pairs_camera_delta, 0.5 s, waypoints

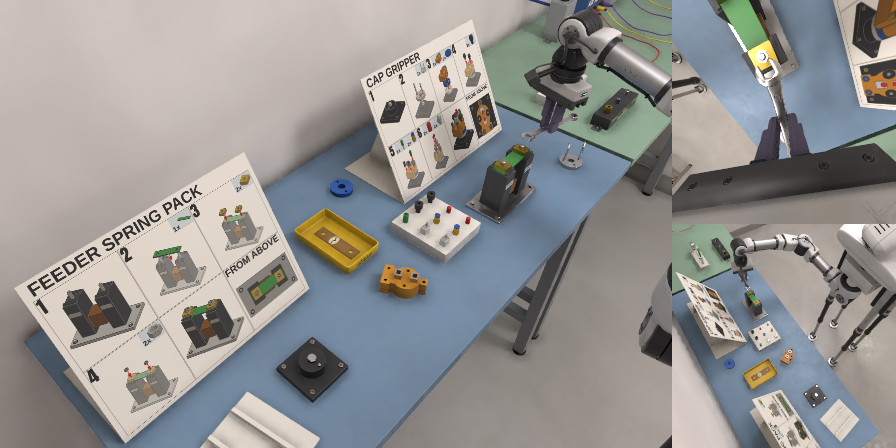R 484 -225 1251, -1 72 69, -53 -59 61, 13. Base. Camera 1736, 0 -72 -69

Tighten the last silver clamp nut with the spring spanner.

position x=-6 y=+9 z=+11 rotation rx=-0.1 ry=-2.8 rz=-2.7 grip=-13 | base forward=+0 left=+0 turn_left=+0.0
